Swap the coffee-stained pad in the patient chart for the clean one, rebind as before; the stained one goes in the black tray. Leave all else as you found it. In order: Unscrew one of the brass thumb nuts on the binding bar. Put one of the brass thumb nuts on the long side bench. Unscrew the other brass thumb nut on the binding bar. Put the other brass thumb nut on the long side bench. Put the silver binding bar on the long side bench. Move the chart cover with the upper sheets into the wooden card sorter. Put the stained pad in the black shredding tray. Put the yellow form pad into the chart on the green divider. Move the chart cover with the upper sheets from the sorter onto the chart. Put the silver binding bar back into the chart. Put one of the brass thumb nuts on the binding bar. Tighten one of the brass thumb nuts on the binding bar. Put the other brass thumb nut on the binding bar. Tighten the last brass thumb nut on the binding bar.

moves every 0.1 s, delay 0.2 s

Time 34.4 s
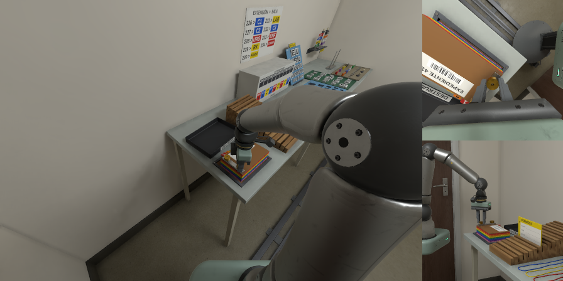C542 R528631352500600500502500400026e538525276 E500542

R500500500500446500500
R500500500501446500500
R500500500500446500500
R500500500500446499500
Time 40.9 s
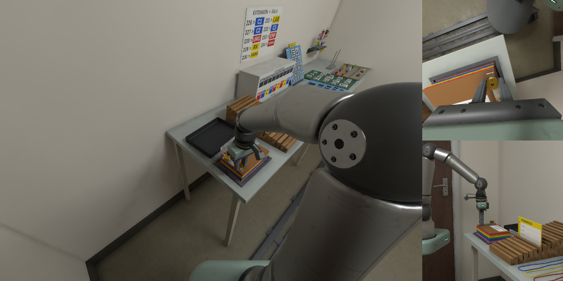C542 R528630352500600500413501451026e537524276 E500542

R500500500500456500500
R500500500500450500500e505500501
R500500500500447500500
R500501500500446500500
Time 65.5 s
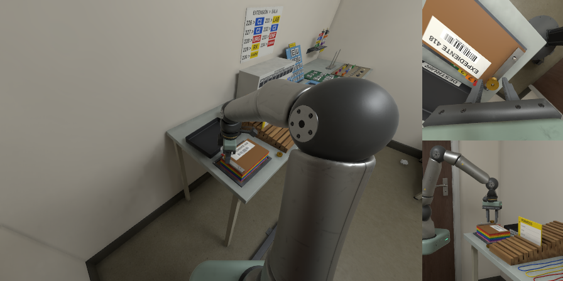C542 R516631365500600500485500401042e535528289 E500542

R500500500500528500500
R500499500500513500500
R500499500500505500500
hold
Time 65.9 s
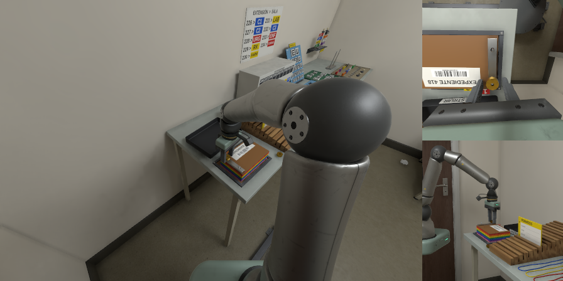C542 R516631365500600500431500428042e533528288 E500542

hold
R500500500500499500460
R500500500500500500460
R500500500500500500467
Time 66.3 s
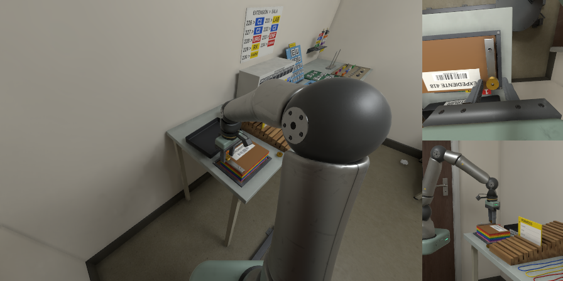C542 R516631365500600500427500431042e533528288 E500542

hold
R500500500500499500500
R500500500500492500500
R500500500500483500500
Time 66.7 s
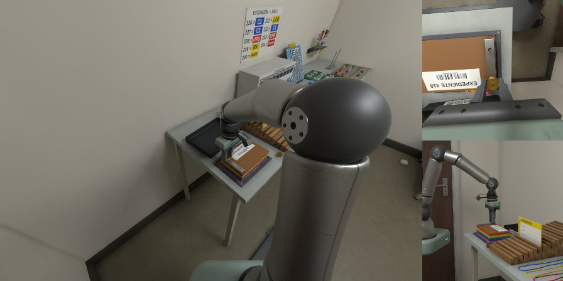C542 R516631365500600500428500431025e533528288 E500542

R500500500500469500500
R500500500500456500500
R500500500500450500500
R500500500500447500500
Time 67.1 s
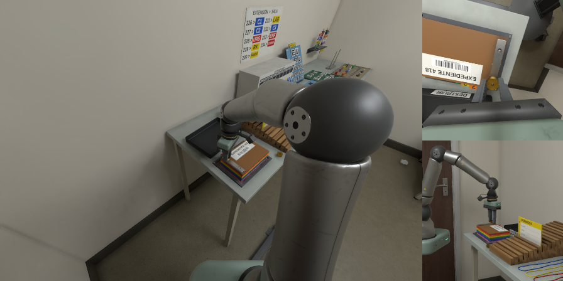C542 R516631365500600500449500414025e534528288 E500542

R500500500500446500500e509501502
R500500500500446500500
R500501500500446500500
R500501500500446500500
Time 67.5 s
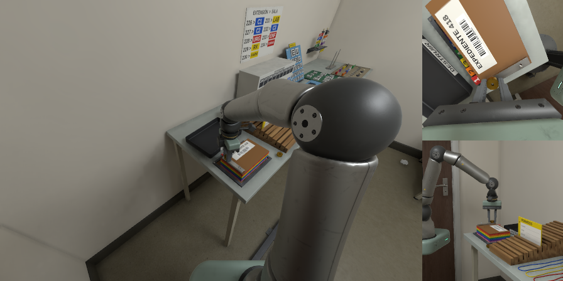C542 R516631365500600500527500404025e536528289 E500542

R500501500500446500500
R500501500500446500500
R500501500500446500500
R500501500500446500500
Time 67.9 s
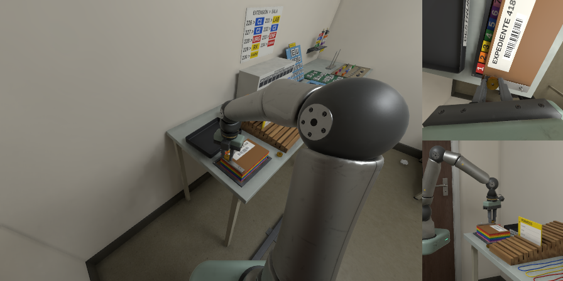C542 R516631365500600500594500465025e539529290 E500542

R500501500500446501500
R500501500500446501500e512502503
R500501500500446500500
R500501500500446500500
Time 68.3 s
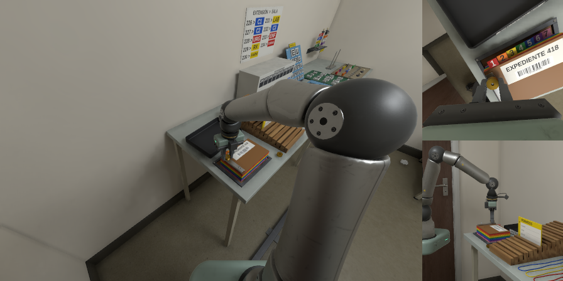C542 R516631365500600500589500546025e542529290 E500542

R500501500500446500500
R500501500500446500500
R500501500500446500500e515505505
R500501500500446500500
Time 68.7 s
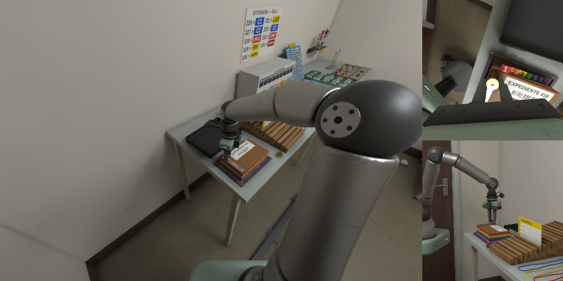C542 R516631365500600500536500593025e547530291 E500542

R500501500500446501500
R500501500500446500500
R500501500500446500500
R500501500500447500500
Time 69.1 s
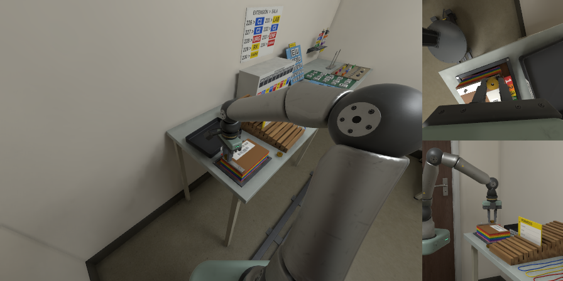C542 R516630365500600500455500589025e553532293 E500542

R500501500500451500500e522510509
R500501500500458500500
R500501500499473500500
R500501500499487500517
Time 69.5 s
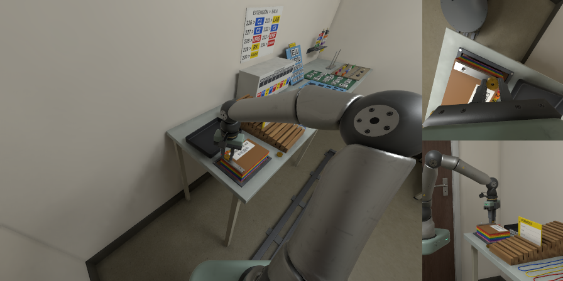C542 R516631365500600500402500522025e561535296 E500542

R500501500500495500500
hold
R500500500500500500500
R500500500500501500500
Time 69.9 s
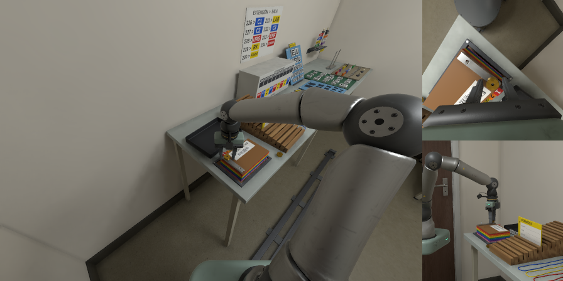C542 R516631365500600500400500502042e565537298 E500542

R500500500500508500500
R500500500500517500500
R500500500500531500500
R500500500500544500500
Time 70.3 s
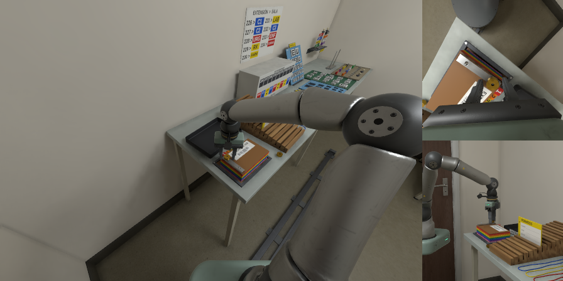C542 R516631365500600500400500507042e564537298 E500542

R500500500500551500500
R500500500500553500500
R500500500500553500500
R500500500500553500500
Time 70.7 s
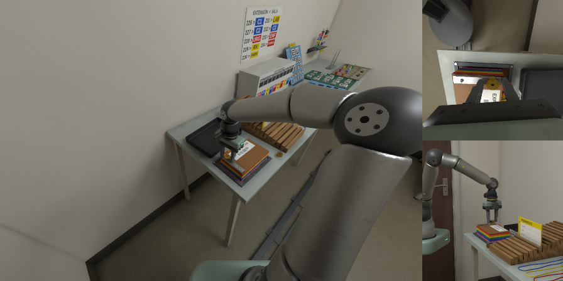C542 R516631366500600500430500572042e557533295 E500542

R500500500500554500500
R500500500500554500500
R500500500500554500500
R500499500500554500500
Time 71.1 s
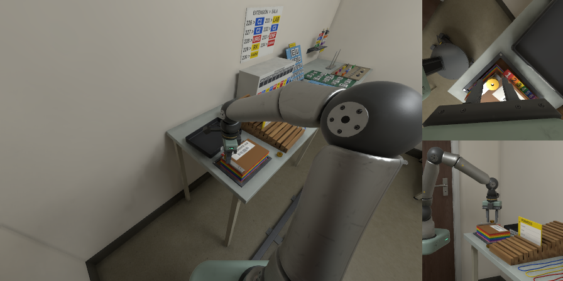C542 R516631365500600500506500600042e549531292 E500542

R500500500500554500500
R500500500500554500500e494499499
R500500500499554500500
R500500500499554500500
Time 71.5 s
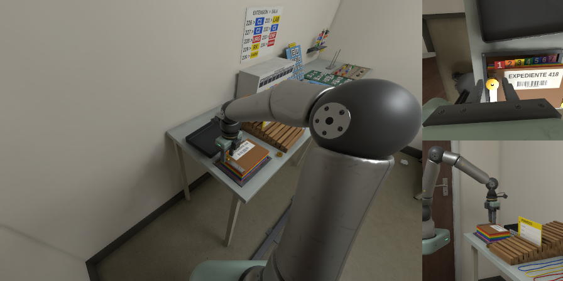C542 R516631366500600500571500571042e544529290 E500542

R499500500500554500500
R500500500500554500500
R500500500500554500500
R500500500500554500500
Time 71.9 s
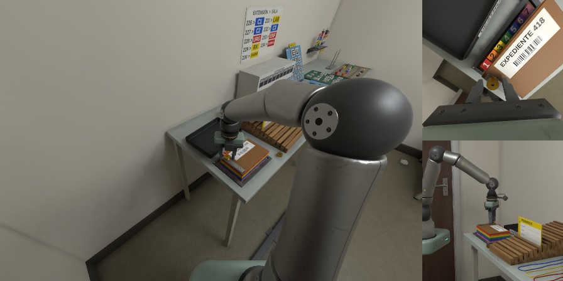C542 R516631366500600500600500495042e541529290 E500542

R500500500500554500500
R500500500500554500500
R500500500500554500500
R500500500500554500500
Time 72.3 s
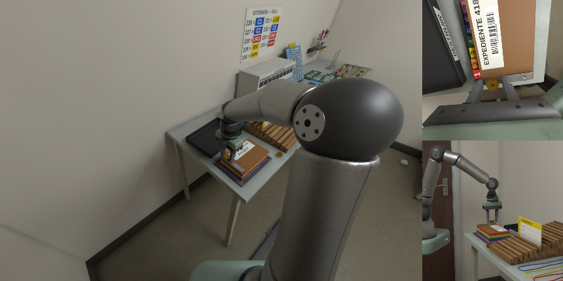C542 R516631366500600500555500416042e537528289 E500542

R500500500500554500500
R500500500500553500500
R500500500500548500500
R500500500500541500500e499500500
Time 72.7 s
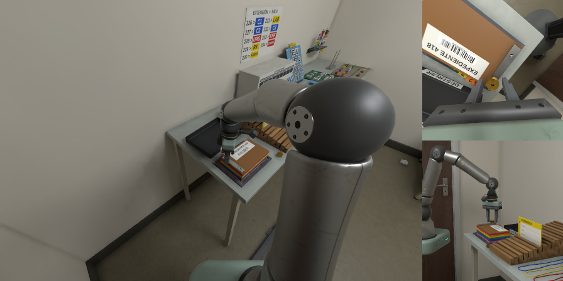C542 R516631366500600500475500403042e534528289 E500542

R500499500500527500500
R500499500500514500500
hold
R500500500500501500500
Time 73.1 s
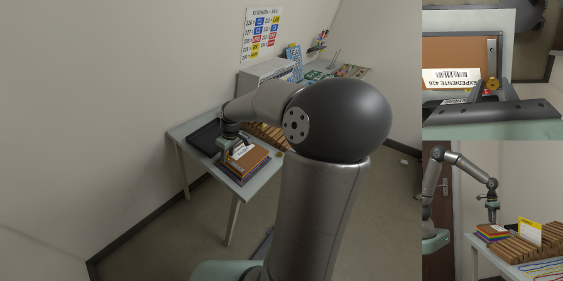C542 R516631365500600500430500429042e533528288 E500542

hold
hold
R500500500500500500460
R500500500500500500460
R500500500500500500463
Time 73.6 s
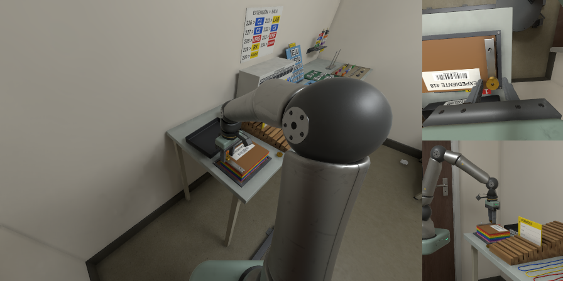C542 R516631365500600500428500431042e533528288 E500542

hold
R500500500500496500500
R500500500500488500500
R500500500500476500500
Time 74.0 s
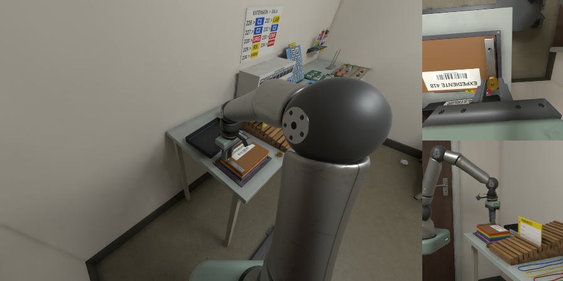C542 R516631365500600500428500430025e533528288 E500542

R500500500500462500500
R500500500500452500500
R500500500500448500500
R500500500500447500500
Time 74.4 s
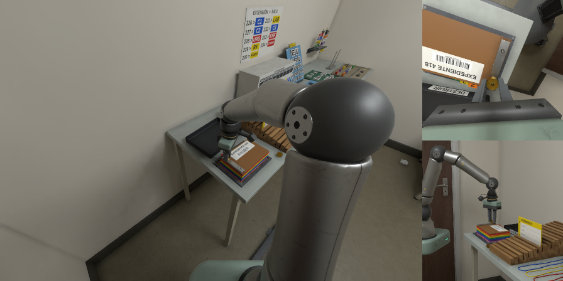C542 R516631365500600500457500410025e534528288 E500542

R500500500500446500500
R500500500500446500500
R500500500500446500500
R500500500500445500500e510501502
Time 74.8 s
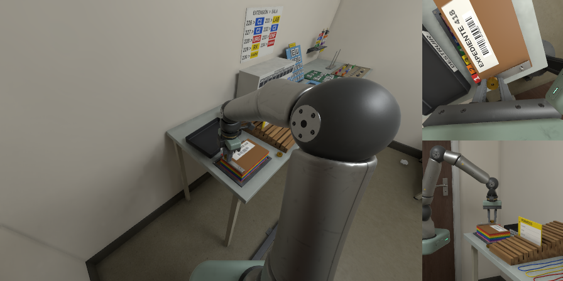C542 R516631365500600500546500411025e536528289 E500542

R500500500500446500500
R500500500500446500500
R500500500500446500500
R500500500500446501500
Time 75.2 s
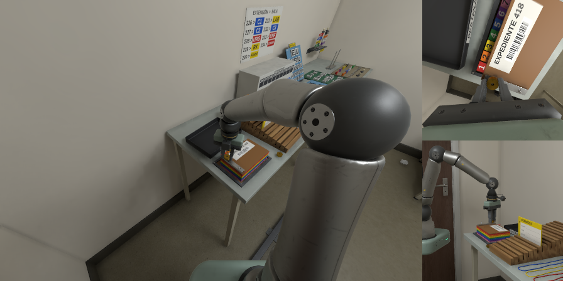C542 R516631365500600500594500465025e540529290 E500542

R500501500500446501500
R500501500500446500500
R500501500500446500500
R500501500500446501500e513503504
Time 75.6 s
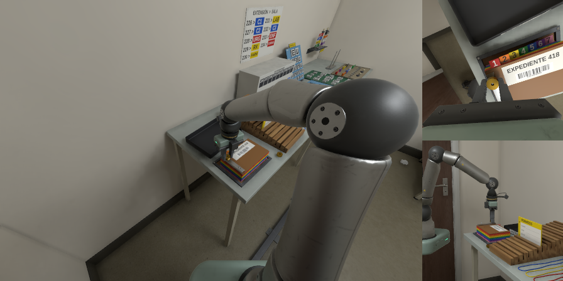C542 R516630365500600500589500546025e542529290 E500542

R500501500500446501500
R500501500500446500500
R500501500500446500500
R500501500500446500500
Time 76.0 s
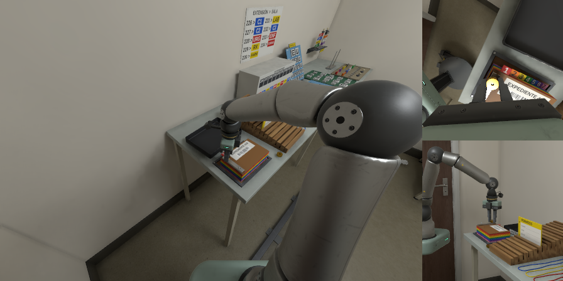C542 R516630365500600500516500599025e547530291 E500542

R500501500500446500500e518507506
R500501500500446500500
R500501500500446500500
R500501500500449500500
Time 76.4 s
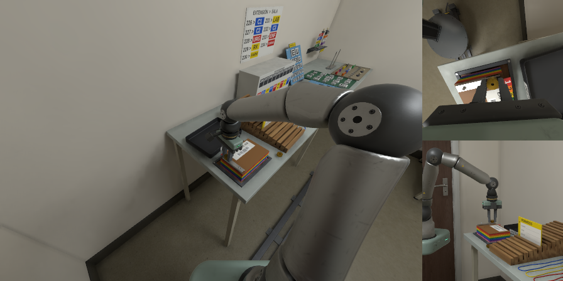C542 R516630365500600500437500578025e553532293 E500542

R500501500500454500500
R500501500500465500500
R500501500500480500500
R500501500500491500517
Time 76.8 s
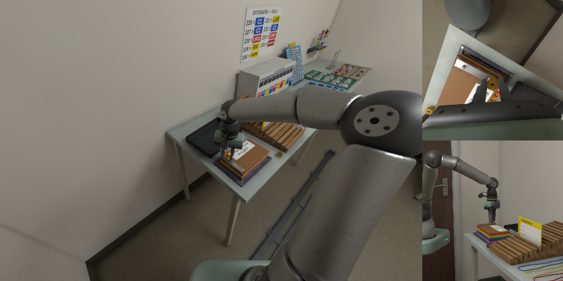C542 R516630365500600500401500515025e561535296 E500542

hold
hold
hold
R500500500500504500500
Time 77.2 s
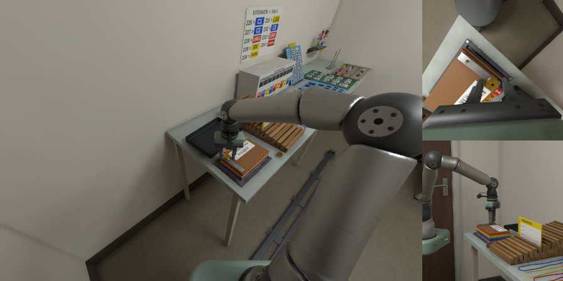C542 R516630365500600500400500502042e564536297 E500542

R500500500500512500500
R500500500500524500500
R500500500500538500500
R500500500500548500500
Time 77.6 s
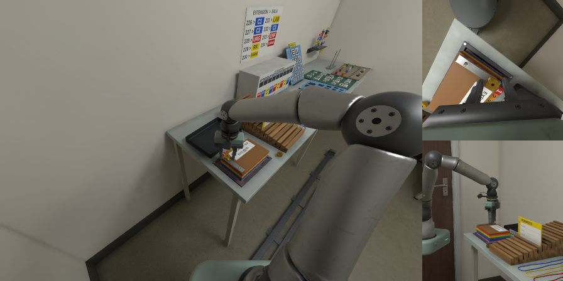C542 R516630365500600500401500511042e563536297 E500542

R499500500500552500500
R500499500500553500500
R500499500500554500500
R500500500500554500500
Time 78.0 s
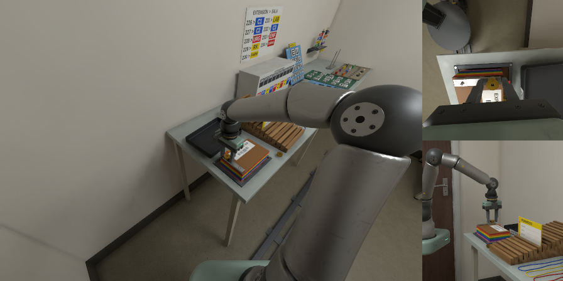C542 R516631365500600500438500578042e555532294 E500542

R500500500499554500500
R500500500499554500500e491498498
R500500500500554500500
R500500500500554500500
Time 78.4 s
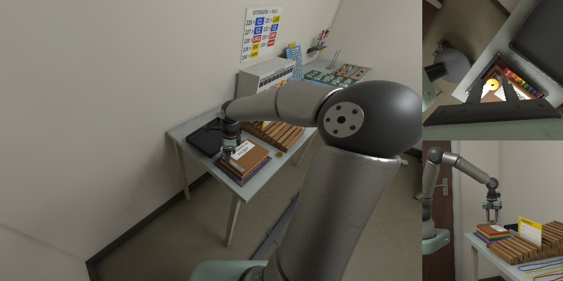C542 R516630366500600500516500599042e548530292 E500542

R500500500500554500500
R500500500500554500500
R500500500500553500500
R500500500500553500500
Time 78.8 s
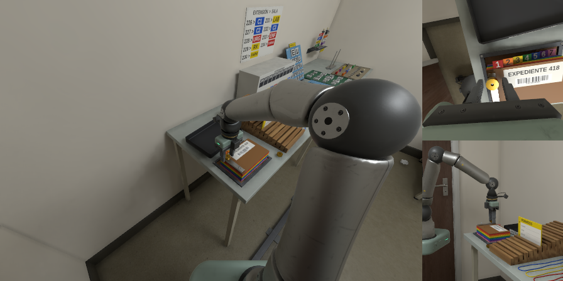C542 R516630366500600500584500554042e543529290 E500542

R500500500500554500500
R500500500499554500500
R500500500499554500500
R500500500500554500500
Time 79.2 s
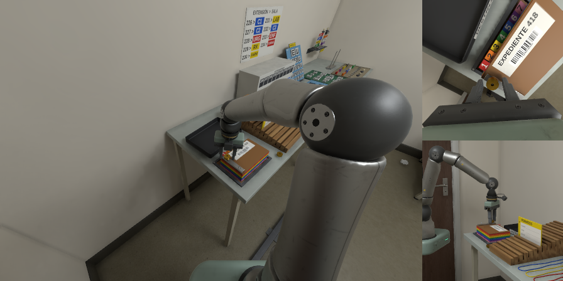C542 R516630366500600500597500474042e539528289 E500542

R500500500500554500500e497499499
R500500500500554500500
R500500500500554500500
R499500499500554500500
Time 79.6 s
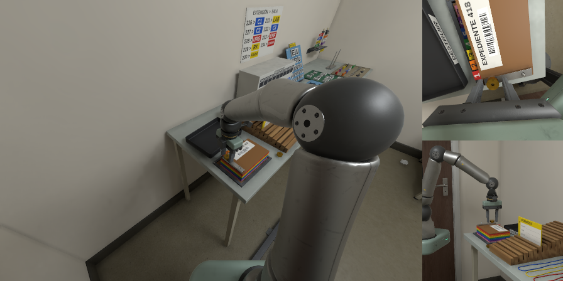C542 R516630366500600500546500411042e537528289 E500542

R500500500500554500500
R500500500500551500500
R500500500500546500500
R500500500500535500500
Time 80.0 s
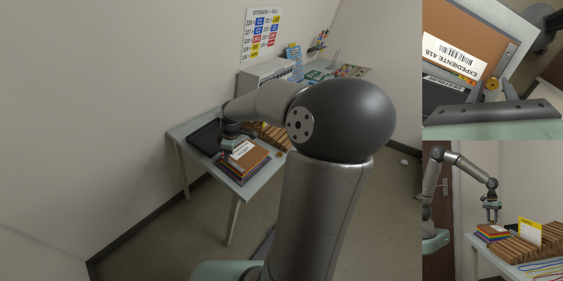C542 R516630365500600500465500406042e534528288 E500542

R500499500500520500500
R500499500500508500500
hold
hold
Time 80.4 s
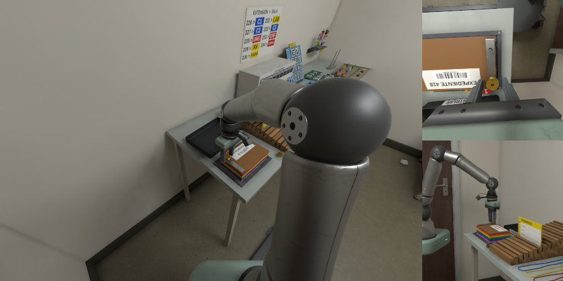C542 R516630365500600500429500429042e533528288 E500542

R500500500500500500460
R500500500500500500460
R500500500500500500473
hold
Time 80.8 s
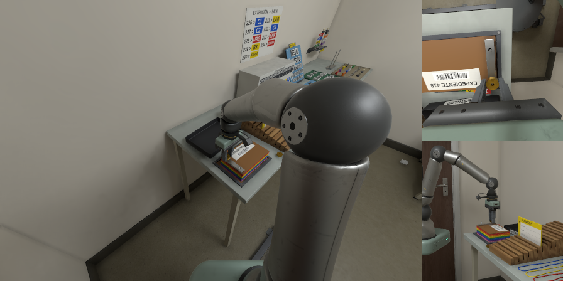C542 R516630365500600500428500431025e533528288 E500542

R500500500500499500500
R500500500500492500500
R500500500500483500500
R500500500500469500500
R500500500500456500500
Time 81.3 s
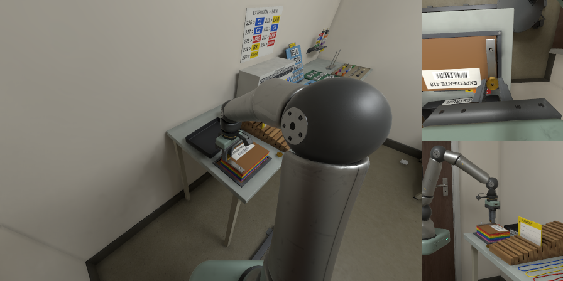C542 R516630365500600500431500427025e533528288 E500542

R500500500500449500500
R500500500500447500500e508501502
R500500500500447500500
R500500500500446500500
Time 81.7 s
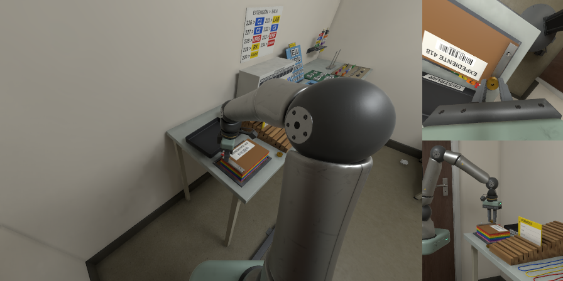C542 R516630365500600500486500401025e534528288 E500542

R500500500500446500500
R500500500500446500500
R500500500500446500500
R500500500500446500500
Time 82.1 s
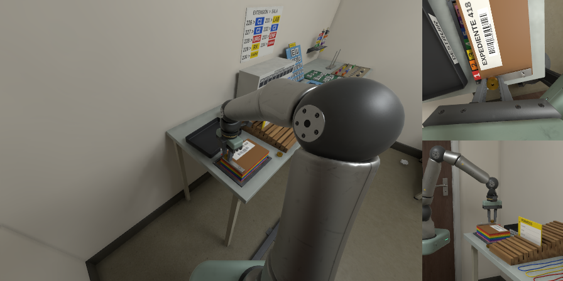C542 R516630365500600500564500423025e537528289 E500542

R500500500500446500500
R500501500500446501500e510501502
R500501500500446501500
R500501500500446500500
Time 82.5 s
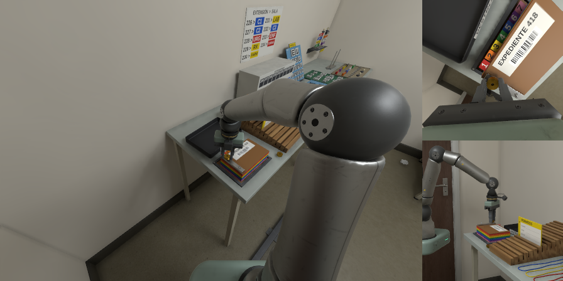C542 R516630365500600500600500495025e540529290 E500542

R500501500500446500500
R500501500500446501500
R500501500500446501500e513503504
R500501500500446500500
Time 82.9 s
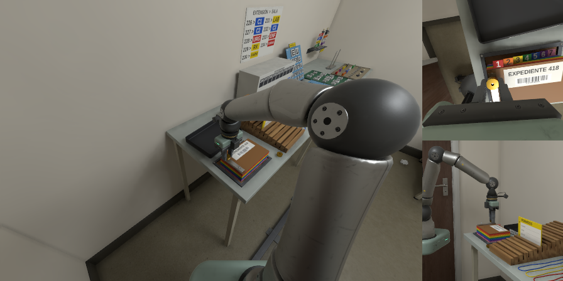C542 R516630365500600500571500571025e543529290 E500542

R500501500500446500500
R500501500500446500500
R500501500500446500500
R500501500500447500500e518506506
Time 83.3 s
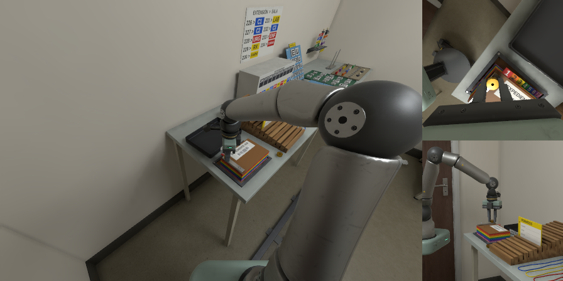C542 R516630365500600500495500600025e549530292 E500542

R500501500500452500500
R500501500500459500500
R500501500500473500500
R500500500500488500500
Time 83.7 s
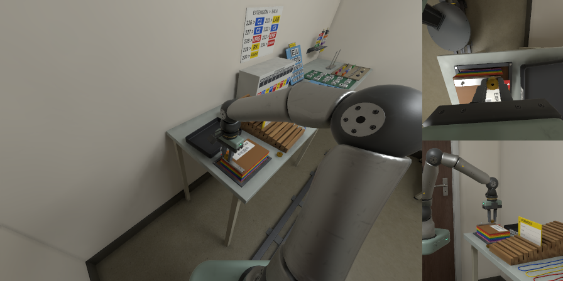C542 R516630366500600500425500566025e555533294 E500542

R500495500500496500500
R500489500
R500489500
R500493500
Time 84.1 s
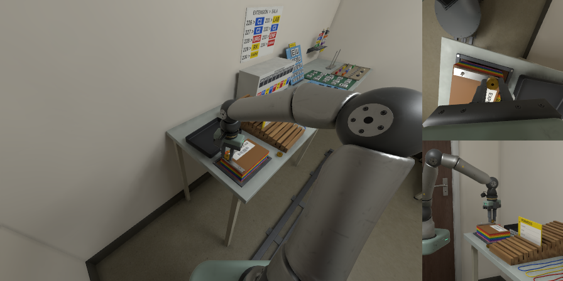C542 R516629365500600500410500544025e558533294 E500542

hold
R500499500
hold
hold
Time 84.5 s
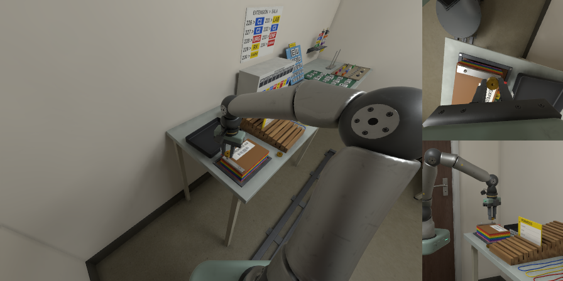C542 R516626365500600500410500544025e557533293 E500542

R503498503500503500500
R509496507500506500500
R518494512500510500500
R528492516500514500500
R537493519500517500500
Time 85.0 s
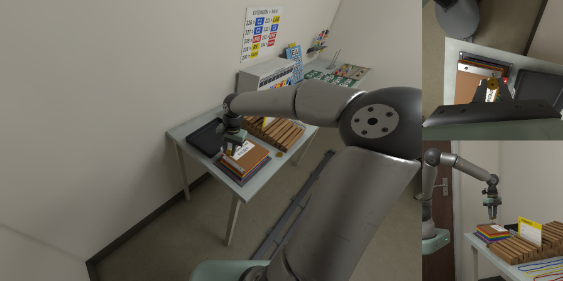C542 R519625368500600500414500550025e558533293 E500542

R543495520500518500500
R547497520500518500500
R548500519500518500500
R549504517500518499500
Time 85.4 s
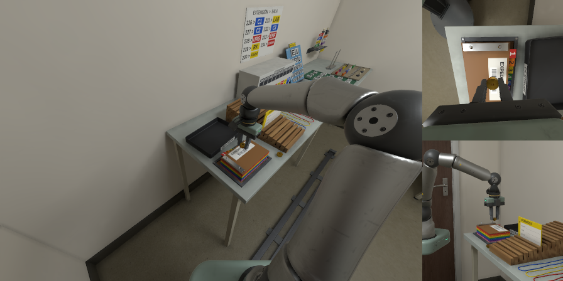C542 R534622375500600500427500568025e561534294 E500542

R549508517500518499500
R546514516500518500500
R543520514500518500500
R537525512500518499500
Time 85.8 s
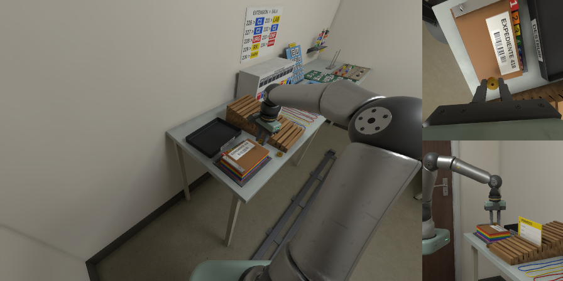C542 R555624383500600500449500586025e568538298 E500542

R530530511500517499500
R521532508501515500500
R513531504501513500500e510512510
R505524502500508499500
